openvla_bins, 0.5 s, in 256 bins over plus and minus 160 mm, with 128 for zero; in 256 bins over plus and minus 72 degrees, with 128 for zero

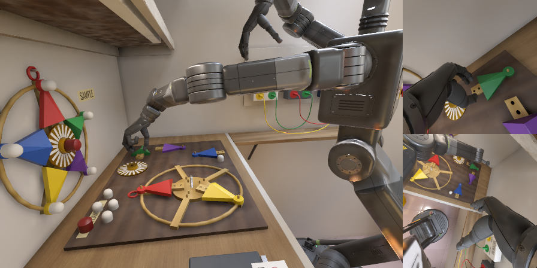R 211 -298 683, 44 87 21, -87 35 35, 96, tips 15 -12 123, 21 106 124, 4 106 125, -13 107 122, -28 104 102. L -259 59 809, 5 95 31, 99 -7 8, 32, tips 15 -23 124, 24 -70 125, 6 -70 125, -10 -41 66, -21 -40 59. Base. Camera 1211, -4 -95 -31

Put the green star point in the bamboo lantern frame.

128 128 128 128 128 128 255 128 128 128 128 128 128 128 128 128 128 128 128 128 128 128 129 145 134 128 128 128 85 128 128 128 128 128 128 128 128 128 128 128 128 128 128 128 128 128 128
